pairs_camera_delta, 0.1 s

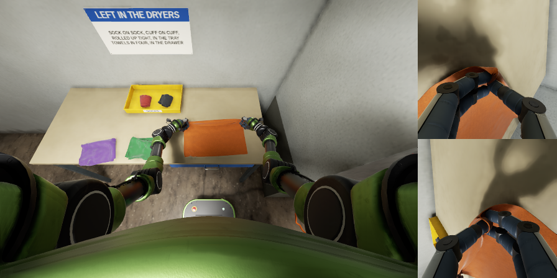R 234 -117 1062, -38 -19 91, 42 84 35, 0, tips 0 -2 145, 12 6 147, -12 2 147. L -154 -99 1053, 41 -14 90, 50 -80 -35, 0, tips 0 8 144, 12 -3 146, -12 -3 146. Base. Head 0 63. Camera 1784, 0 -45 -89

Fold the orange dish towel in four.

R: position x=+0 y=+1 z=-2 rotation rx=+0.0 ry=+0.1 rz=+0.1 thumb thumb_x=+0 thumb_y=+23 thumb_z=-14 index index_x=+0 index_y=-19 index_z=-10 middle middle_x=+0 middle_y=-19 middle_z=-11 | L: position x=+0 y=+1 z=-2 rotation rx=+0.0 ry=+0.0 rz=+0.0 thumb thumb_x=+0 thumb_y=-21 thumb_z=-12 index index_x=+0 index_y=+16 index_z=-8 middle middle_x=+0 middle_y=+17 middle_z=-9 | base forward=+0 left=+0 turn_left=+0.0 | head pan=+0.1 tilt=+0.0
